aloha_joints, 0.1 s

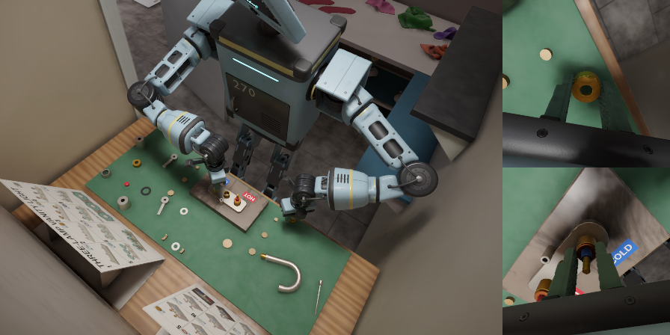R joints 80 12 -91 104 68 -89 128, 345 15 97, 0 0 -100, -59 -81 0, 23. L joints 74 72 -100 133 57 -70 115, 266 309 48, 0 0 -100, -74 68 0, 32. Torso joints 499. Base. Camera 805 412 1058, -51 -28 -81, -57 82 7
[1.290, 1.265, -1.742, 2.317, 0.998, -1.220, 1.999, 0.29, 1.404, 0.214, -1.590, 1.816, 1.186, -1.562, 2.240, 0.21, 0.499, 0.000, 0.000, 0.000]

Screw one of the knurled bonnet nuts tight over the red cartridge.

[1.290, 1.265, -1.742, 2.318, 0.997, -1.221, 1.999, 0.22, 1.404, 0.209, -1.592, 1.810, 1.189, -1.566, 2.239, 0.34, 0.499, 0.000, 0.000, 0.000]
